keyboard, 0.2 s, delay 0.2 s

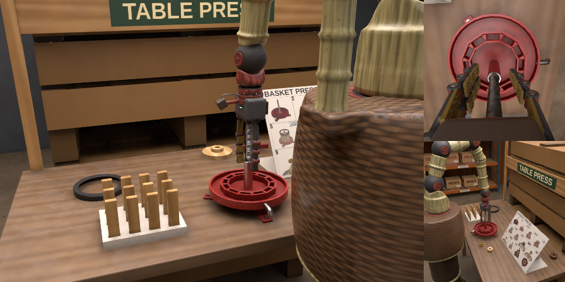R 97 398 1003, 0 100 0, 32 0 -95, 55. Base. Camera 526, -1 32 95, 100 2 0

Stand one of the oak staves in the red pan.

> a27 r14 s7 x25
